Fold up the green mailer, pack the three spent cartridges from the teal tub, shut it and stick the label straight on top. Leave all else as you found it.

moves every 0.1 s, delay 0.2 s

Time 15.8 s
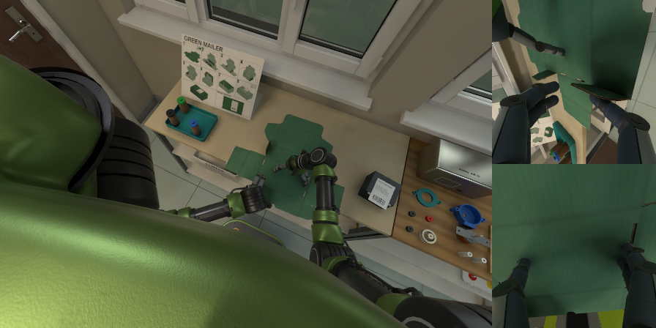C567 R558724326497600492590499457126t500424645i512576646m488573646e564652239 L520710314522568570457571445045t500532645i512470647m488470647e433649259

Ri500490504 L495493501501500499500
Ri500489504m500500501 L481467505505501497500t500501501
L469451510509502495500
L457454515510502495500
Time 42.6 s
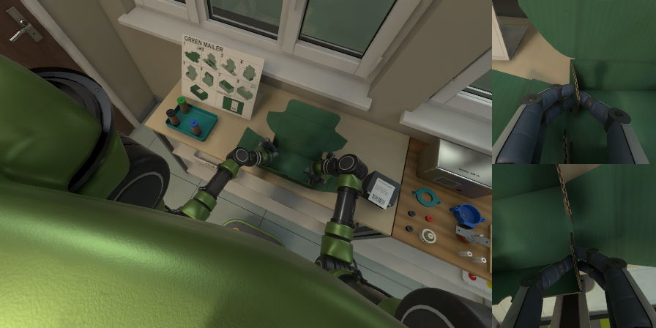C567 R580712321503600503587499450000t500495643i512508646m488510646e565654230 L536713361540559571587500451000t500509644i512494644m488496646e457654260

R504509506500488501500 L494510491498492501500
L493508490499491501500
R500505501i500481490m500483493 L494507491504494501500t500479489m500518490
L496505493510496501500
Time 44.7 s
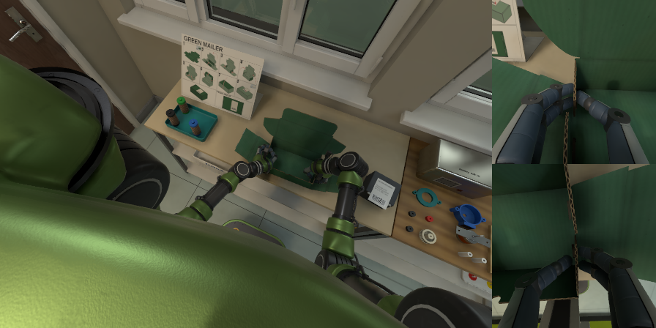C567 R581714322502600503592500460012t500487644i512516647m488515646e566653232 L533715357531547583592508461000t500509644i512494645m488495646e452653255

hold
Rt500496500m500503500
hold
hold
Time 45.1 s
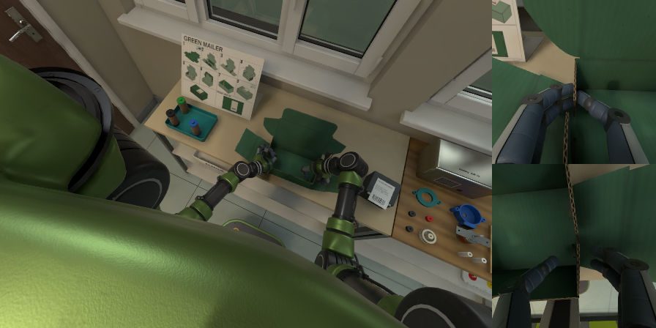C567 R581714322501600503592500461048t500467645i512532647m488533647e566653232 L533715357531547583592508461000t500509644i512494645m488495646e452653255

hold
R500493500 Lt500480490i500518491m500518491
R500481500
R500468500
R499461499
R507461497501506502500
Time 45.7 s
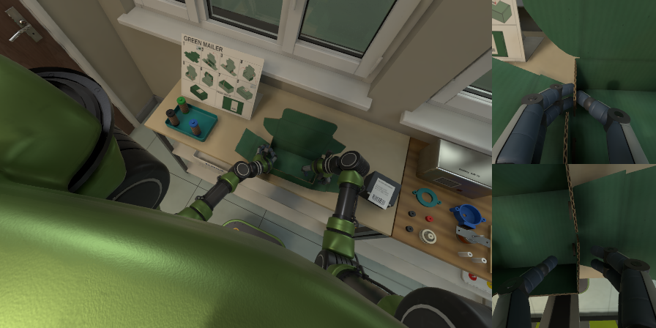C567 R581710322501600503592500461049t500466645i512532647m488533647e566653232 L533715357531547583592508461000t500509644i512494645m488495646e452653255

R521466494502519506500
R535474490503531510500
R543483488504539512500
R546490487504542513500
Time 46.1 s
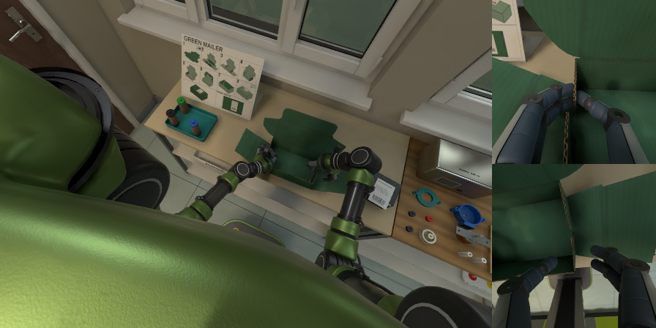C567 R585700321499600505587503451049t500466645i512532647m488533647e566653232 L533715357531547583592508461000t500509644i512494645m488495646e452653255

R547495486504542513500
R547498486504542513500
R547500486504542513500
R545504487505543513500
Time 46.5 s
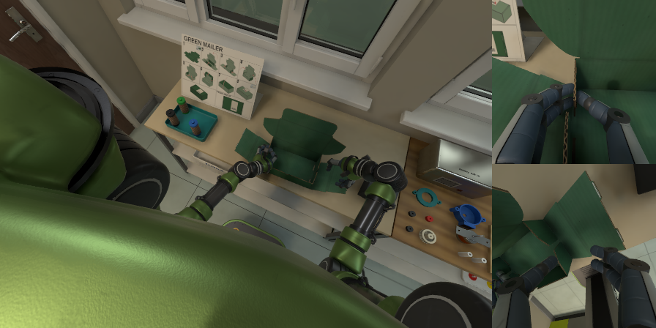C567 R599696317487598512555517418049t500466645i512532647m488533647e566654227 L533715357531547583592508461000t500509644i512494645m488496646e452653255

R542508488505543513500
R535515491506542514500
R527523494506542514500
R518524497506535512500
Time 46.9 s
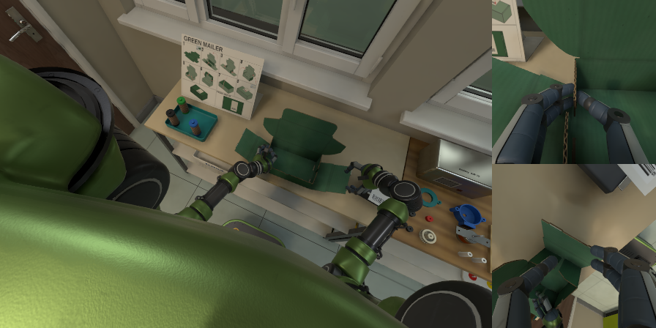C567 R613697314481595525508527404049t500466645i512532647m488533647e564654223 L533715357531547583592508461000t500509644i512494645m488496646e452653255

hold
R503508500502510503500
hold
hold
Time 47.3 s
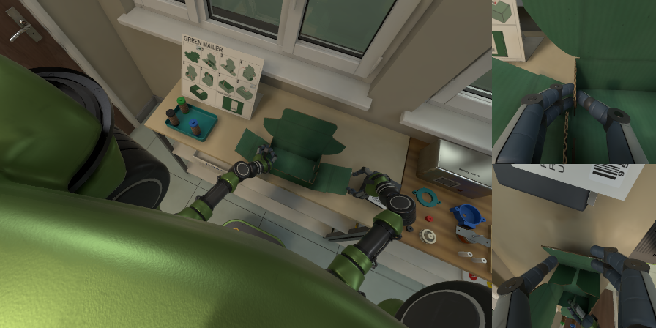C567 R619704313480591537471531409049t500466645i512532647m488533647e560654220 L533715357531547583592508461000t500509644i512494645m488496646e452653255

R499500500
R500502500
R502514499 Lt500481490i500519490
R504527498
R503532498
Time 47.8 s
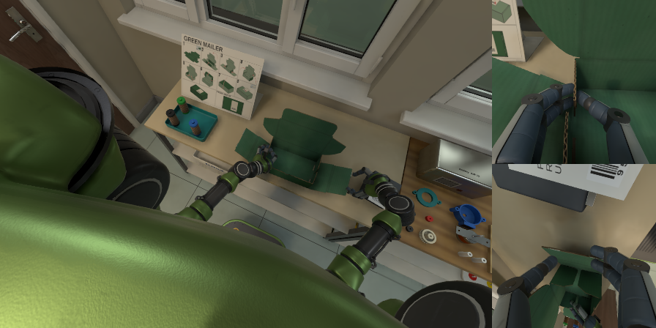C567 R619704313480590538470531410049t500466645i512533647m488533647e560654220 L533715357531547583592508461000t500509644i512494645m488496646e452653255

R498527500
R485509506502498498500
R472493512504494495500
R462487517510485488500
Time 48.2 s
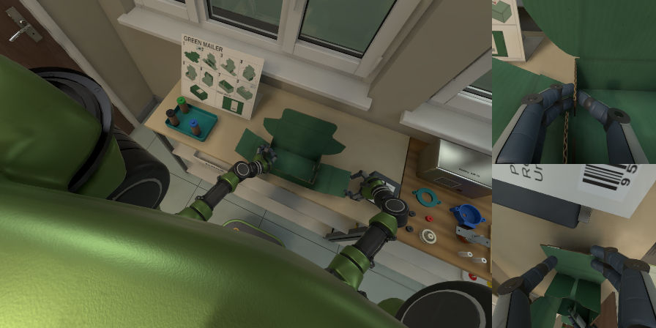C567 R620714313480590538470531410049t500466645i512533647m488533647e561654220 L533715357531547583592508461000t500509644i512494645m488496646e452653255

R457491520516476482500m500501500
R458497521521469477500 Li500521489m500515492
R461500522523465476500
R466498523525464474500i500491499
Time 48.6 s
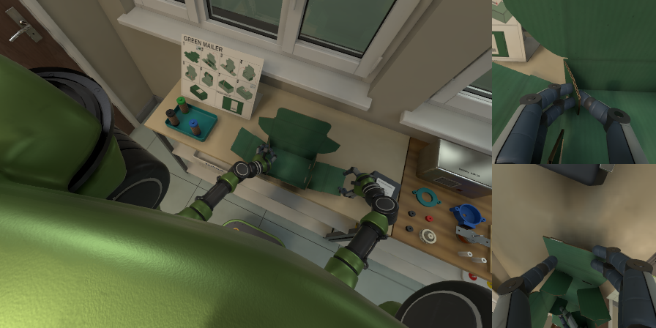C567 R610710318486589544492543410052t500466645i512539647m488532647e557654216 L532715357530545584592508462000t500510645i512491646m488497646e452653255

R469494524526464474500
R469490526528468478500i500497499
R470488527529472484500i500501500
R477491520522481491500i500501500
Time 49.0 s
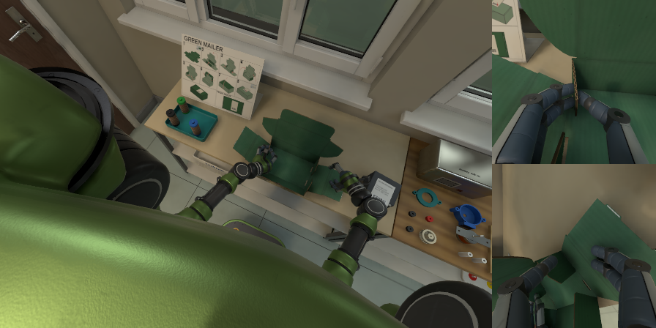C567 R600710324489580559534559426049t500466645i512533646m488533647e557654215 L533715357531545584592508462000t500509645i512494645m488496646e452653255

hold
hold
R499499500
hold
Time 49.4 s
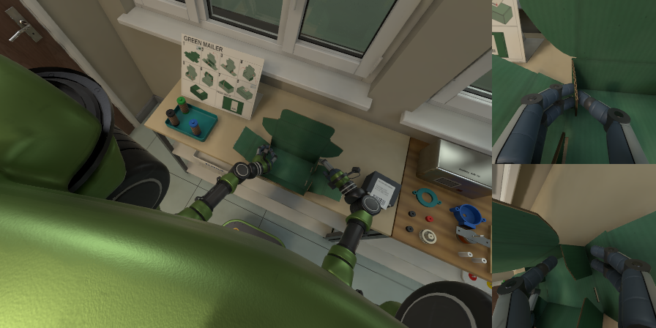C567 R592707332483565574558567454049t500466645i512533646m488533647e560654219 L533715357531545584592508461000t500509645i512494645m488496646e452653254

hold
R489500498504500496500
R479501497507500492500
R472503500508498488500
R474503506507495485500
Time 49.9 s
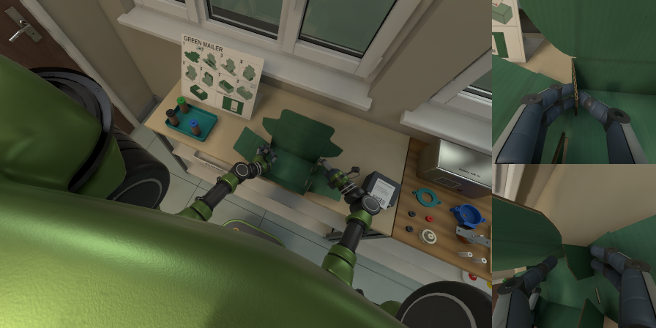C567 R591707332484563576560568457049t500466645i512533646m488533647e559654217 L533715357531545584592509461000t500509645i512494645m488496646e452653254

R481505510504490478500
R489507510502486470500
R493509508500484463500
R494510505499484462500
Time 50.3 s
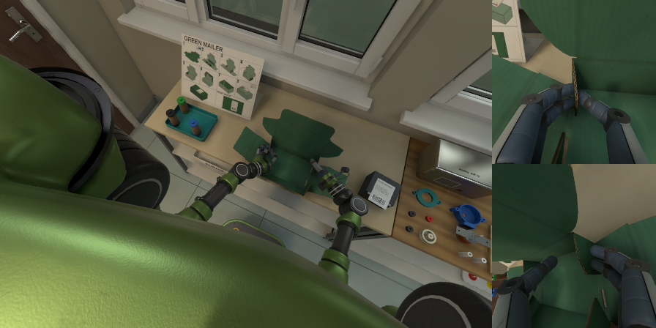C567 R584708333489560579571561464049t500466645i512533646m488533647e558654215 L533715357531545584592508461000t500509645i512494645m488496646e452653255

R495508502498488472500
R497504501
hold
hold
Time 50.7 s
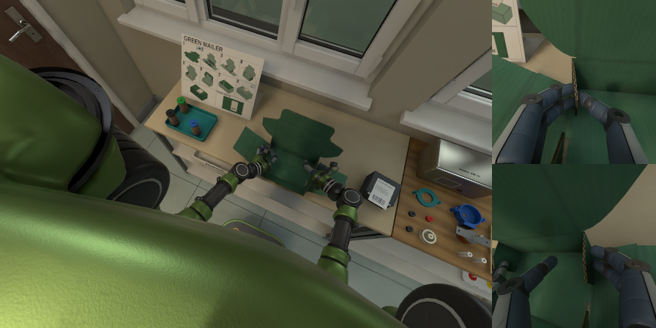C567 R582711336500562578593528478049t500466645i512533646m488533647e559654216 L533715357531545584592509461000t500509645i512494645m488496646e452653254

hold
R494492484491502500500t500504500i500496500m500496500 L500501499496501500500
R489484468482505499500t500511500i500489500m500488500 L500501500492502500500
R483477454474507499500t500507499i500495500m500495499 L500501500488502500500
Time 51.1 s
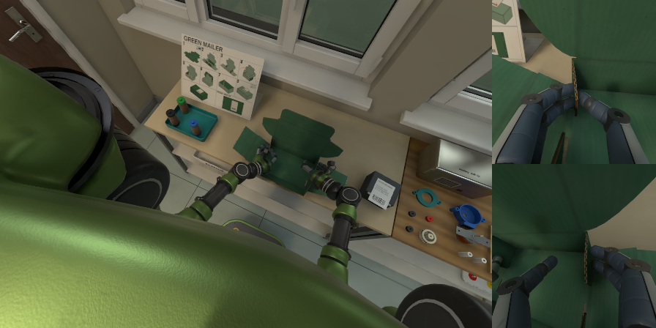C567 R581711335502564577595523479048t500467645i512532646m488532647e559654215 L533715357531546583592508461000t500509645i512494645m488496646e452653254

R481474450472509498500t500502500m500498500 L499501500487502501500
R480475449470510498500t500504500i500496500m500495500 L500501500487502501500
R481479451470511497500m500496500 L499501500487502501500
R485492462474510497500m500495500
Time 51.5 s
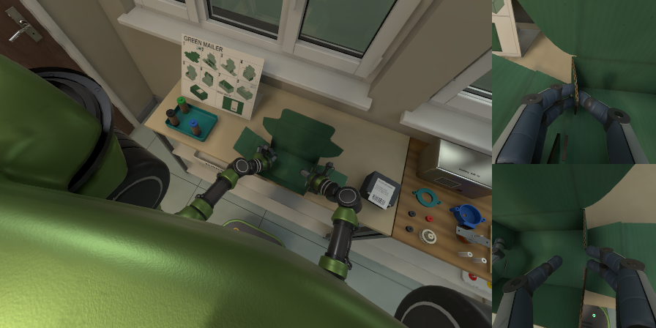C567 R576704320509584554593513466035t500474645i512526646m488526647e555653204 L533715357533555576591503458000t500509645i512494645m488496646e453653255

R491506476481507498500t500508498i500494499m500494499
R498520491489504499500t500517494i500487496m500486496 L500503499497501500500
R502526501t500502500i500498500m500498500
R503522504498501500500t500493502i500503501m500504501
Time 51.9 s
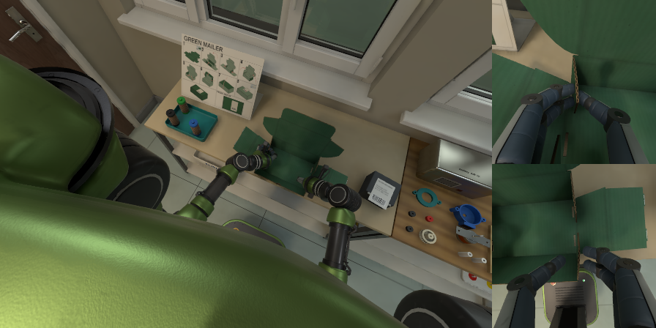C567 R572703310515593533590501456021t500481644i512520646m488519646e556652201 L533715357534561572590501457000t500509645i512494644m488496647e454653256

Ri500506502
hold
R500501500t500498501
hold
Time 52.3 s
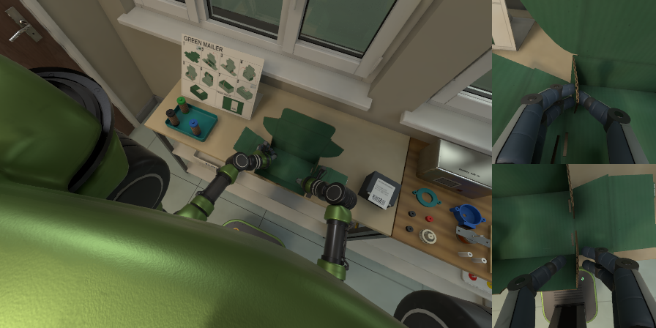C567 R573710311515594530589500455024t500479645i512520646m488520646e557652203 L533715357534561572590500457000t500509645i512494644m488496647e454653256

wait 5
R499483492500497498500t500497500i500504500m500503500
R499469485501493494500
R503467477502484485500
R509478472503476476500
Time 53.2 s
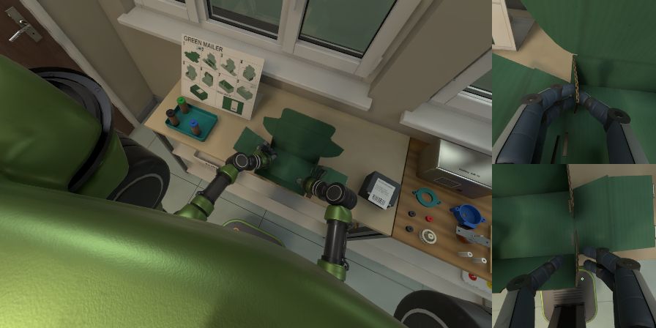C567 R573708310516594530590499456029t500476646i512522646m488522646e557652203 L533715357534561572590500457000t500509645i512495644m488496647e454653256

R515493473503469469500
R519504475503466466500
R522511478502465465500
R524515479502465465500
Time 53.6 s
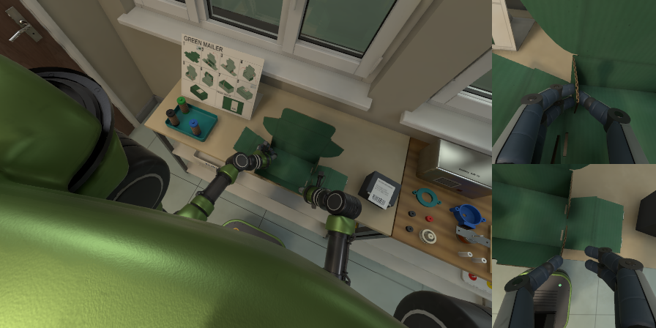C567 R576701302530587539595476480032t500475646i512524646m488524646e555650194 L533715357534561572590500457000t500509645i512495644m488496647e454653256

R525517480501465466500
R525518481500464466500
R525518482499464465500 Lt500480489i500518491
R526518482499464465500
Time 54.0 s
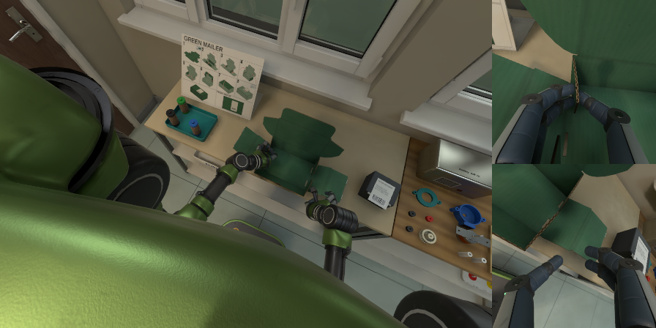C567 R584705296542571556580441514032t500475646i512524646m488524646e552647186 L533715357534561572590500457000t500509645i512494644m488496647e454653256

R526519483498465465500
R527520486498466466500
R525525495497472471500
R524527506498479478500
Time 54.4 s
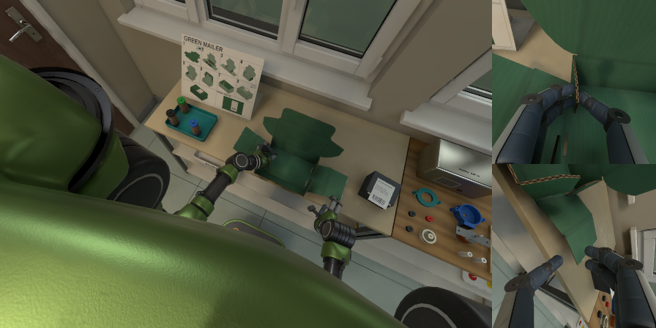C567 R593711291541556572541418540032t500475646i512524646m488524646e546644181 L533715357534561572590500457000t500509645i512494644m488496647e454653256

R522522519498487486500
R519512526
R514500532497496494500
R507491532493496491500
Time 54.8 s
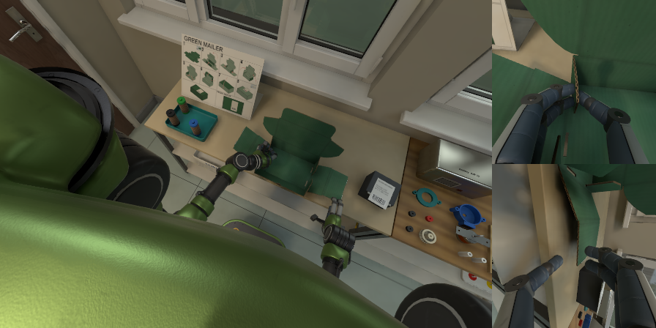C567 R601718293536548580510413548032t500475646i512524646m488524646e542645186 L533715357534561572590500457000t500509645i512495644m488496647e454653256

R496481531489492486500
R486473527485490483500
R478467524485488482500
R473466521485488483500
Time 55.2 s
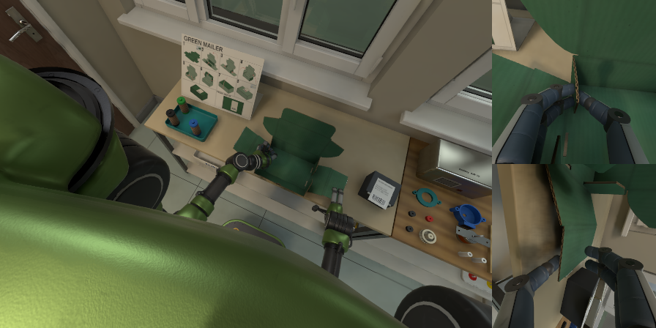C567 R602716303536550579497416555032t500475646i512524646m488524646e549649192 L533715357534561572590500457000t500509645i512494644m488496647e454653256

R469467519485488484500
R466470519485488484500
R462474519485487484500
R460479520485487484500
